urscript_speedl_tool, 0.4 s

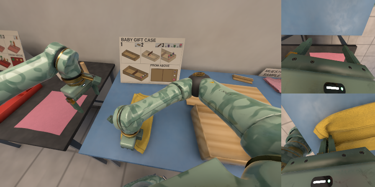R -37 480 144, -1 100 -1, 21 1 98, 4. L -236 362 281, 0 100 1, -36 1 -93, 101. Base. Head -18 48. Camera 495, 0 74 67, 100 0 0

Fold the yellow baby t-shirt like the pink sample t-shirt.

speedl(in_tool([-0.003, 0.013, -0.060, 0.27, 0.01, 0.02]), a=5) # right
rq_move(255) # right
speedl(in_tool([0.000, 0.000, 0.000, 0.00, 0.00, 0.00]), a=5) # left
rq_move(21) # left
set_base([0.000, 0.000, 0.000])
set_head([0.00, 0.00])
